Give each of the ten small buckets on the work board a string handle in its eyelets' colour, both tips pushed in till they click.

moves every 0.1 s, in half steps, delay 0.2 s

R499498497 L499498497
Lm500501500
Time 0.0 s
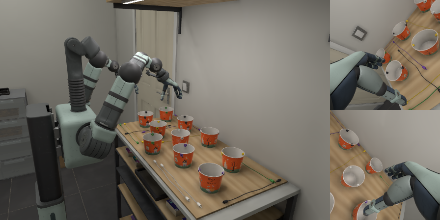C519 R509587557500600500588500548081t513490603i518589604m503590605r489590602e467544481 L445602628500600500413500451080t513510603i518411604m503411605r489410602e417540555

Li498500500m500516499r500509501
Li497500500m500537488r500536496
Li496500500m501547468r502554473
Li497500500m502535463r502544457
Lr502520462
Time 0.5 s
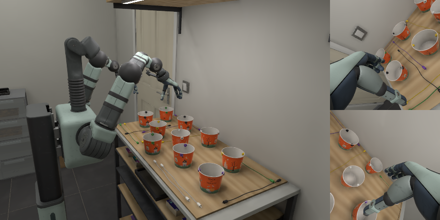C519 R509587557500600500588500548081t513490603i518589604m503590605r489590602e467544481 L446602628500600500413499451073t513510603i515411604m503438599r489434602e417540555

hold
Lm500501494r500501494
Lm500500496r500500496
Rm500499500 Lm500500497r500499497
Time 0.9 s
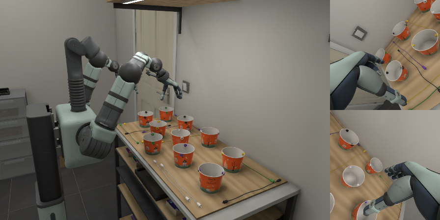C519 R509587557500600500588500548081t513490603i518589604m503590605r489590602e467544481 L446602628500600500413499451060t513511603i513411604m505463567r491467560e417540555

Ri498500500m500484499r500491501
Ri496500500m500463488r500464495
Ri496500500m501453468r502446473
Ri497500500m502465463r502457456
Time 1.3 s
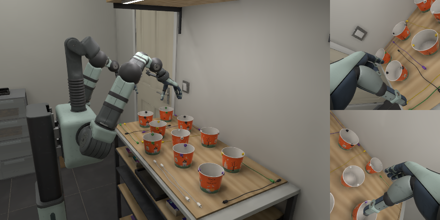C519 R509587557500600500588500548081t513490603i517589604m503580605r489584603e467544481 L446602628500600500413499451060t513511603i513411604m505464563r491466556e417540555

Rr502481461
Rr501497479
Rm500499494
Rm500500496r500500497
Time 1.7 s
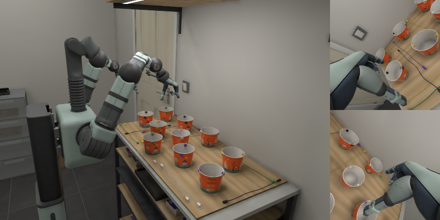C519 R509587557500600500588500548061t513490603i513589604m505537569r491533563e467544481 L446602628500600500413499451060t513511603i513411604m505464563r491466556e417540555

Rm500500497 L499500497
L500504496499502502500
L503512495496504504500
L505522494494506508500e497500514
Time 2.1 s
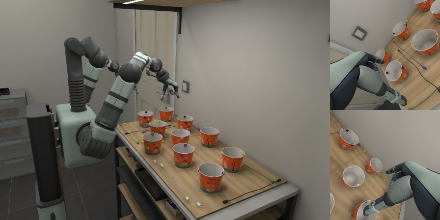C519 R509587557500600500588500548061t513489603i513589604m505537563r492534556e467544481 L446602628500600500413499452060t513511603i513411604m505464563r491466556e417540555

R499500497 L507532490493508510500e495500518
L509540487489512512500e495500522
L513546482486514515500e498502530
L518550478485516517500e496504534
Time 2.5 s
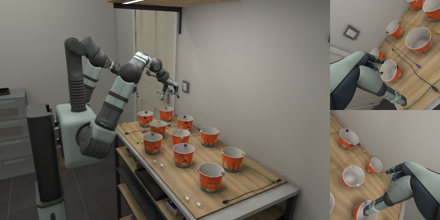C519 R509587557500600500588500548061t513489603i513589604m505536563r492534555e467544481 L447607626493600495410492456060t513511603i513411604m505464563r491466556e417540557

L519552471482520518500e495504536
L522552464482524518500e495506542
L524550456479526519500e494508544
L526546448479528519500e493510546
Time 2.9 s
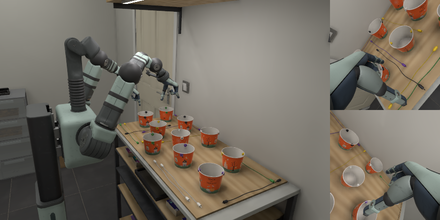C519 R509587557500600500588500548061t513489603i513589604m505536563r492534555e467544481 L450618621479597484408475471060t513511603i513411604m505464563r491466556e416540564

L529540443478530516500e490510546
L531530437478532513500e488512550
L533520434477534511500e487514552
L539512432479530505500e489516548
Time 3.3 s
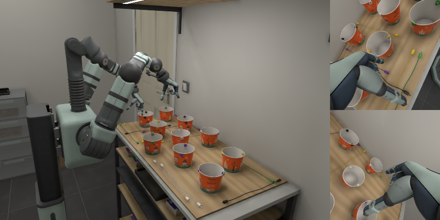C519 R509587557500600500588500548061t513489603i513589604m505536563r491534555e467544481 L456628610463590475408461496060t513511603i513411604m505464563r491466556e414542573

L553508430483518498500e491518545
L570510432488502492500e495520542
L584510435494490486500e500522540
L590506440497480483500e502524537
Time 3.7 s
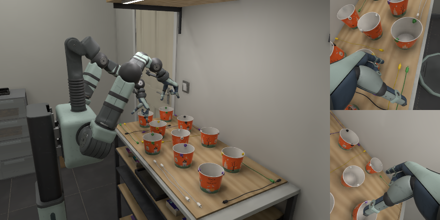C519 R509587557500600500588500548061t513489603i513589604m505536563r492534555e467544481 L466631596456585470410460517060t513511603i513411604m505464563r491466556e411545583

L587498452499476479500e498526539
L575492471501474476500e492530547
L558488496504474475500e482534554
L542484519506474479500e477538555
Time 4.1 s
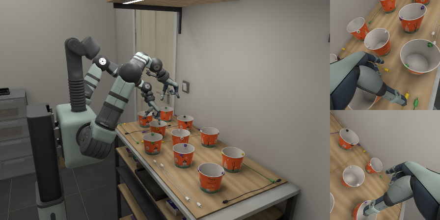C519 R509587557500600500588500548061t513489603i513589604m505536563r492534555e467544481 L485632586472589463404472505060t513511603i513411604m505464563r491466556e410550591

L527480536510474480500e475540555
L515478546513474484500e472540551
L501476552514474489500e471540544
L492474556513476491500e472538538
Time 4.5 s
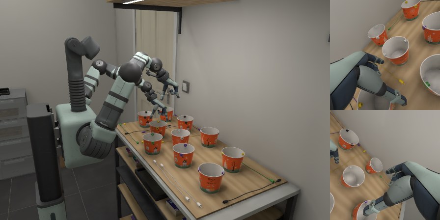C519 R509587557500600500588500548061t513489603i513589604m505536563r492534555e467544481 L494629589491593464402486488060t513511603i513411604m505464563r491466556e405557602

L485476557513476493500e472534533
L478478556513478496500e474532529
L471480553513480497500e477530524
L471482548512484499500e478526521
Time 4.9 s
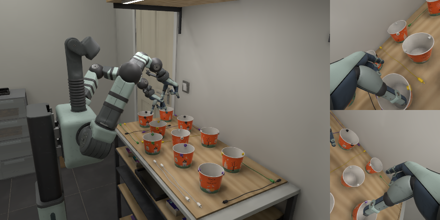C519 R509587557500600500588500548061t513489603i513589604m505536563r492534555e467544481 L492624603505596473406495467060t513511603i513411604m505464563r491466556e398565610

L470484541511486501500e483522516
L474488534509488500500e487518512
L478492527506490501500e489514508
L482492518504492500500e493508505
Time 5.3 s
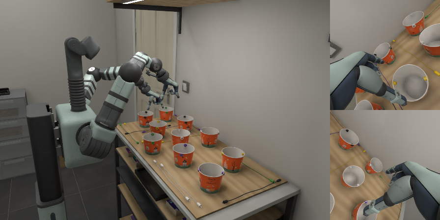C519 R509587557500600500588500548061t513489603i513589604m505536563r491534555e467544481 L486621614508598482410499456060t513511603i513411604m505464563r491466556e393570615

L489494508e496504503
Le502502501
L499498497
hold
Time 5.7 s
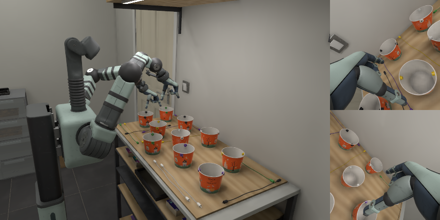C519 R509587557500600500588500548061t513489603i513589604m505536563r492534555e467544481 L483620618509598484412500452060t513511603i513411604m505464563r491466556e391573616

hold
hold
hold
L498496495
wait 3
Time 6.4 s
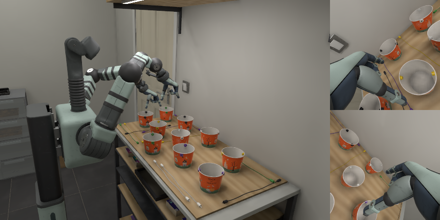C519 R509587557500600500588500548061t513489603i513589604m505536563r492534555e467544481 L483620618509598484412500452060t513511603i513411604m505464563r491466556e391573616

L495502497503510499500t500497501i500503501
L492508498505520498500t500493501i500506501
L488514501507528499500t500491499i499509498
L487516503510534498500t500490494i500510493
L487518504511536496500t500490489i500510489
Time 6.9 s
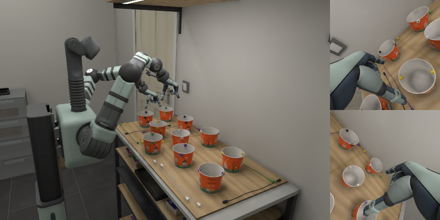C519 R509587557500600500588500548061t513489603i513589604m505536563r492534555e467544481 L483620618508599486409501458056t513508604i513414605m505464563r491466556e389574617

L487518503510536498500t500490488i500509489
L487518503510536498500t500490491i500509493
L487518503508538497500t501489496i501509497
L486518502508538497500t501489498i501510499
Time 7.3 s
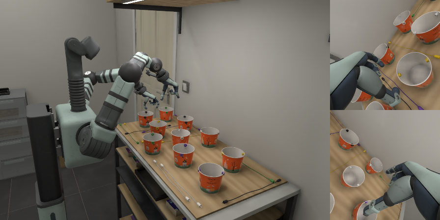C519 R509587557500600500588500548061t513489603i513589604m505536563r492534555e467544481 L480624619506599491402505483035t513494595i513429595m505464563r491466556e385578619

L487518503511536496500t500496500i500505500
L487516503511536496500t500499500i500505500
L486518502510538498500
L486518502510538498500t500499500i500502500
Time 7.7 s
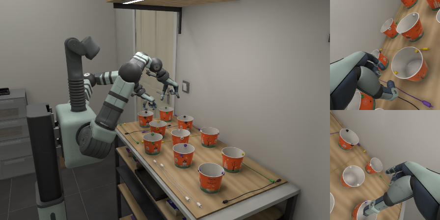C519 R509587557500600500588500548061t513489603i513589604m505536563r492534555e467544481 L478629620507600495401507511018t514482591i514440591m505464563r491466556e383581620

L487518504510536498500t500497500
L487518504508536497500t500499499i500502499
L487516503509538496500t501496498i501505498m500500498r500500498
L486518502511538496500t501498500i500500501m500499500r500500499e513506502
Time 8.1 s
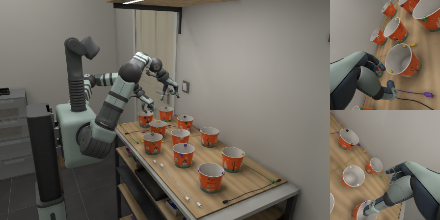C519 R509587557500600500588500548061t513489603i513589604m505536563r492534555e467544481 L475633622507600500408507537016t514482591i514442592m505464563r491466556e382582621

L486518502510536498500t500497500i500502500m500500499
L486518502510536498500t500500501i500498501m500500501r500500501
L487518503510538498500
L487518503510538498500i500498500
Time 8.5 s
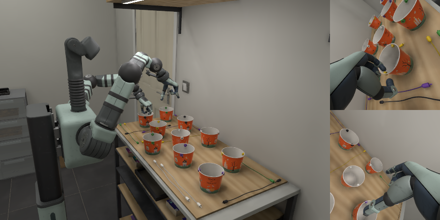C519 R509587557500600500588500548061t513489603i513589604m505536563r491534555e467544481 L473636623510599504419506559012t514479590i514444591m505463562r491466555e384583621

L487516504510534498500
L487514503508528497500
L491510500505522498500
L494504499503512499500
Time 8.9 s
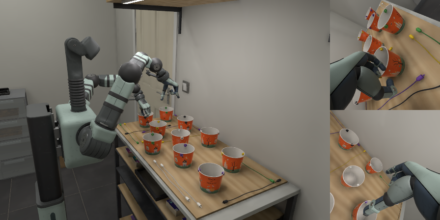C519 R509587557500600500588500548061t513489603i513589604m505536563r492534555e467544481 L470641625514599508441502580013t514479591i515443591m505464562r491466555e388581620

L497500496502504501500
hold
hold
L497522496
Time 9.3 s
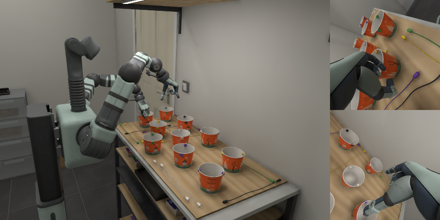C519 R509587557500600500588500548061t513489603i513589604m505536563r492534555e467544481 L469642625515598509449500586013t514479591i514442591m505464562r491466556e389580620

L496548496500502500500
L494572495
L495584493
L496580494
